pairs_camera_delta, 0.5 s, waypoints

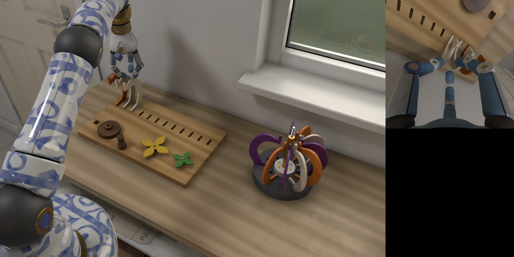R -206 -184 1159, 4 73 69, -85 -34 40, 24, tips 0 -20 147, 17 10 147, -17 10 147. Base. Camera 816, -2 -73 -68

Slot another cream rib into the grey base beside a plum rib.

position x=+3 y=+18 z=+15 grip=-19 thumb thumb_x=+0 thumb_y=+10 thumb_z=+0 index index_x=-9 index_y=-4 index_z=+0 middle middle_x=+9 middle_y=-6 middle_z=+0 | base forward=+0 left=+0 turn_left=+0.0
